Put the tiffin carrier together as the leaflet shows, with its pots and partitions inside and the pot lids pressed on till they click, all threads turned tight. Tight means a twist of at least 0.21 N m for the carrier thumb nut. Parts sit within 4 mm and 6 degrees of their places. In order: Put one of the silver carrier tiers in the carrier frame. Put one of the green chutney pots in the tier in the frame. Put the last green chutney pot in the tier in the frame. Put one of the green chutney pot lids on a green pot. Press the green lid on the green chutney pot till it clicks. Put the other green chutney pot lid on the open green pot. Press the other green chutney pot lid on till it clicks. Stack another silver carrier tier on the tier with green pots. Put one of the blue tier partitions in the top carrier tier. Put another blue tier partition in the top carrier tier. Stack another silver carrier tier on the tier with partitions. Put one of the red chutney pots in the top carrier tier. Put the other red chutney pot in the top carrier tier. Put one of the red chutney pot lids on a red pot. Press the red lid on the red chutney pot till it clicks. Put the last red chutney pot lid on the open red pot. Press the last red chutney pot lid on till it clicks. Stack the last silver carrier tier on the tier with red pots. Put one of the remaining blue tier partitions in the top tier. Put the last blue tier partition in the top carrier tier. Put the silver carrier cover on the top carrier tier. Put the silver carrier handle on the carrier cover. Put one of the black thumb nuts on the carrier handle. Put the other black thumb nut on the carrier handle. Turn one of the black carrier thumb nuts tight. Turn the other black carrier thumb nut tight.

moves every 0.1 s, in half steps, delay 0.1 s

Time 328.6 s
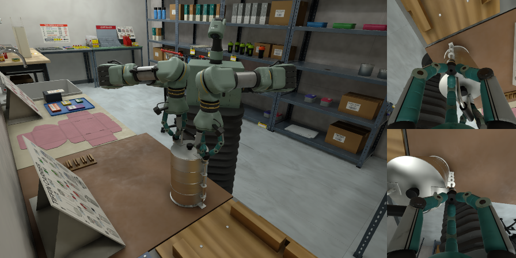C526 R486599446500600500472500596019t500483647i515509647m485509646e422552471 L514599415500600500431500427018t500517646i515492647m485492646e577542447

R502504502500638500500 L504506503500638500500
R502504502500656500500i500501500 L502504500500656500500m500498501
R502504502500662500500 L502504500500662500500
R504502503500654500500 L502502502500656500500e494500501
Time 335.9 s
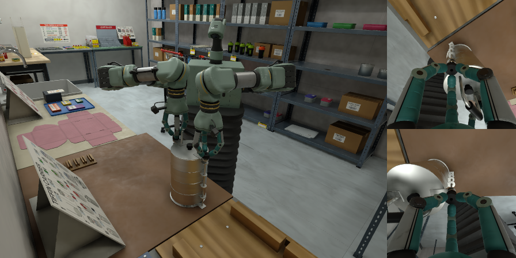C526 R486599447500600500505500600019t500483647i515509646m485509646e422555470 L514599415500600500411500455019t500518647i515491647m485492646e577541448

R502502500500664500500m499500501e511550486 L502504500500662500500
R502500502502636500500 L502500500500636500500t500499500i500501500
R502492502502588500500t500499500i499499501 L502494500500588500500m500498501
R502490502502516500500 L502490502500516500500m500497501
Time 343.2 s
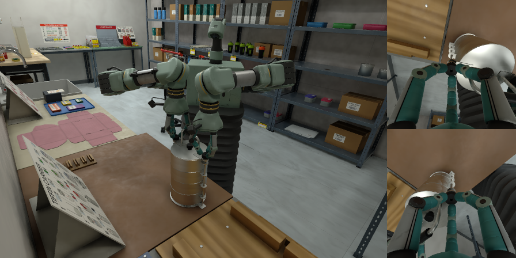C526 R486600446500600500573500568019t500482646i515507646m485510647e423560469 L514600415500600500404500529020t500518646i515491647m484492646e576539448

R504490501500474500500i500503501m499498499 L504490501500476500500
R502492502500410500500i500502501 L502492500500408500500m502499500
R501494504500364500500e495474507 L501494504500364500500m501499500
R501496504500346500500i500499500m500501501 L503496505500346500500e499520494
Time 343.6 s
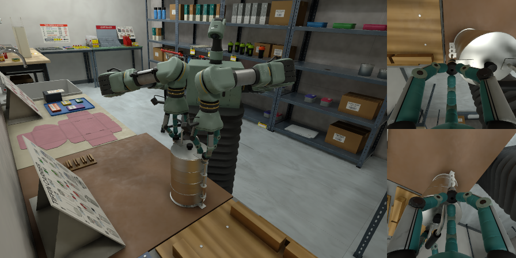C526 R486599446500600500564500577020t500482646i516510647m485508646e423557470 L514599414500600500401500517019t500518647i515491647m485491647e576538448

R504496503500342500500 L503496505498340500500m499500500
R504498503500348500500 L504498503500348500500
R502504502500390500500 L502504502500390500500
R502510502500446500500 L502510502500446500500
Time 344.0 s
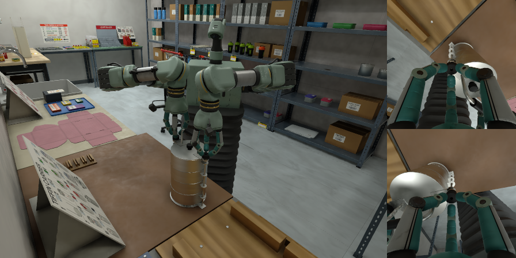C526 R486599446500600500483500598020t500482646i516509647m484509647e422552471 L514599414500600500423500436019t500518647i515492647m485491647e577541448

R502510502500528500500 L502510502500528500500
R502506502500594500500 L502506502498594500500
R502502502500638500500 L502504502500638500500t500500499
R502502502500656500500t500500501m500499500 L502504502500656500500
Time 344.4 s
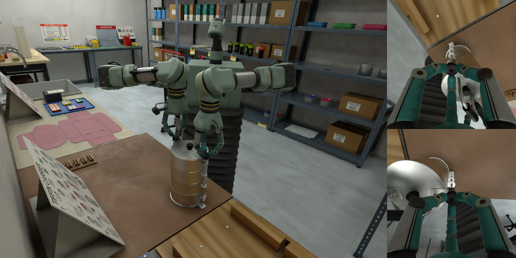C526 R486600446500600500495500600020t500482646i516508647m485509647e422555471 L514600414500600500416500446019t500518647i515491646m485492646e576541448

R502502502500662500500 L502504502500662500500
R502500502500656500500i499501499m500499499e510542488 L504502503500654502500
R502496502500614500500t500501500i498501499 L504496503500614502500t500499500
R502490502m500498499 L504490501500564500500m500498501
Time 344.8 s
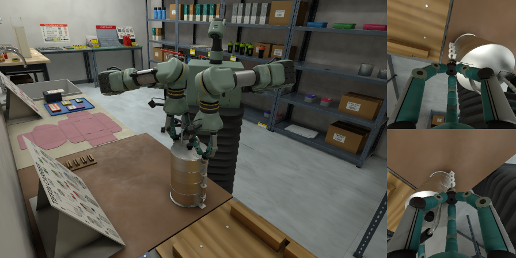C526 R486600446500600500573500568020t500482647i516508647m485510647e423560469 L514600415500600500404500529019t500518646i515491646m485493646e576539448

R504490503502524500500i498501500 Lm501498501
Rm500499500 Lm501498501
R504494503i500500501 Lm501500500
Rm500501501 L501496504
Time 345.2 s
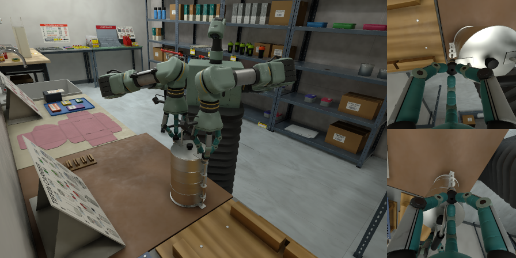C526 R486599446500600500584499554018t500483647i514509646m485508646e423560469 L514599414500600500411500546019t500517646i515491647m485490647e576538449

Ri501500500 Lm500501499
hold
hold
R502492502498482502500t500496500i503501500m497502500 L504490503500482500500t500505500i504498500m496498500
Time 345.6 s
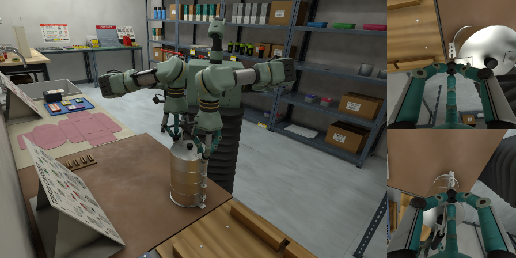C526 R486599446500600501584499554019t500483647i515509647m484509647e423560469 L514599414500600500411500546019t500517646i515491647m485491646e576538449

R504486503498458502500t500492500i507503500m494504500 L504486503500458500500t500508500i506496500m493496500
R504488503498420500500 L504488503500420500500
R504494503500388500500 L503496505500388500500
R502510502500368500500 L503510505500368500500i502499500e502530490
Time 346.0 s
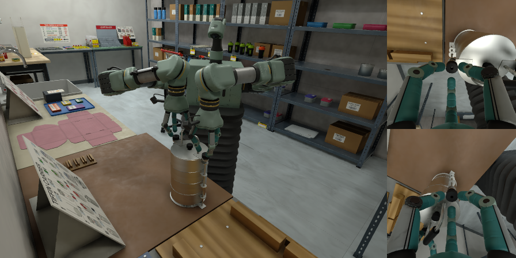C526 R486597446500600500560500580033t500475647i521512647m479512647e423557470 L514597414500600500401500512033t500525646i521488647m479488646e576537449

R502520502500364500500 L504522503500364500500e502536488
R502526502500378500500 L502526502500378500500
R502522502500398500500 L502524502498398500500
R502514502500434500500 L502514502498434500500
